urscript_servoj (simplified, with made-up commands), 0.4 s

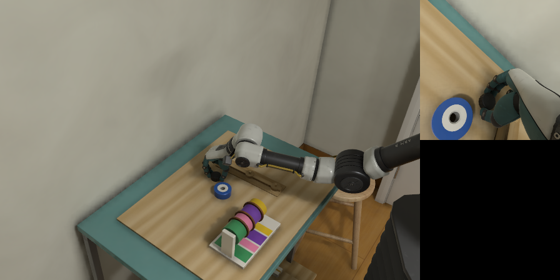R joints 37 11 58 -3 -59 20, 627 -368 25, 0 0 -100, 92 -38 0, 28, tips 15 24 124, 24 67 125, 6 67 125, -10 40 65, -21 39 59. Torso joints 386. Base. Camera 501 689 1021, 11 -78 -62, -99 -15 2
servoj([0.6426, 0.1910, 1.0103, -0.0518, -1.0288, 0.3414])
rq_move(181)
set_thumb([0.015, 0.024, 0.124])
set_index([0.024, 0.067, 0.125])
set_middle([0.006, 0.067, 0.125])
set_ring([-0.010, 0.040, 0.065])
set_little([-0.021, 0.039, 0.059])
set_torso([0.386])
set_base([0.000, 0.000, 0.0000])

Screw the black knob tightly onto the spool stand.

servoj([0.6384, 0.1941, 1.0457, -0.0467, -1.0564, 0.3396])
rq_move(226)
set_thumb([0.016, 0.036, 0.121])
set_index([0.023, 0.060, 0.123])
set_middle([0.006, 0.061, 0.123])
set_ring([-0.010, 0.040, 0.061])
set_little([-0.020, 0.040, 0.055])
set_base([0.000, 0.000, -0.0001])
